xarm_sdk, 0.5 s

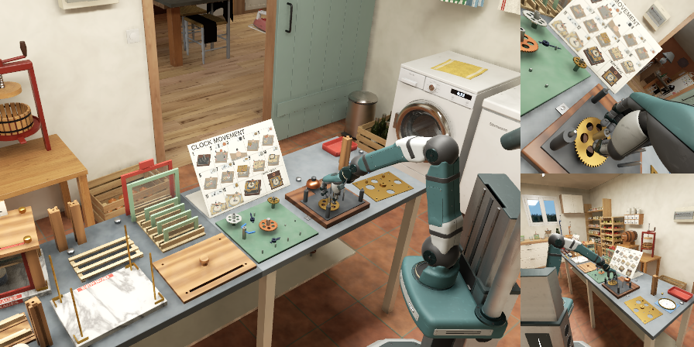R 354 -401 78, -2 -4 -100, 61 -79 2, 26, tips 15 26 125, 21 67 126, 4 67 125. Base. Camera 703 1196 1186, -4 -85 -53, -100 2 3
arm.set_servo_cartesian([353.7, -401.3, 78.5, 179.0, 2.3, 37.7])
arm.set_gripper_position(227)
arm.move_thumb(15.1, 26.5, 124.6)
arm.move_index(21.3, 67.3, 125.6)
arm.move_middle(3.7, 66.9, 125.5)
base.move(0.0, 0.0, 0.0)

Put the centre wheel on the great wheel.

arm.set_servo_cartesian([364.8, -395.8, 113.6, 179.0, 2.3, 39.2])
arm.set_gripper_position(238)
arm.move_thumb(15.2, 26.2, 124.6)
arm.move_index(21.3, 67.2, 125.6)
arm.move_middle(3.7, 67.8, 125.5)
